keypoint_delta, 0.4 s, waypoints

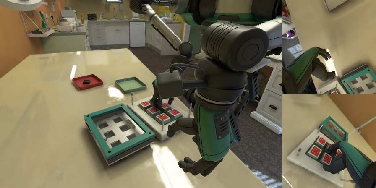R 97 331 530, 0 100 0, -82 0 -58, 39, tips 15 19 125, 24 74 126, 6 72 124, -10 43 56, -22 41 51. L 82 255 237, -34 77 53, -43 -63 64, 48, tips 15 -15 124, 23 -78 125, 7 -79 125, -10 -40 66, -21 -39 59. Base. Camera 380, 0 47 88, 100 -1 0

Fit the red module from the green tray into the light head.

R499491500505499503497499497t500499500i500500500m500503501r500500501l500500500 L500500500498498503501504497t499501500i500500500m500499500r500500499l500500500 B500500500
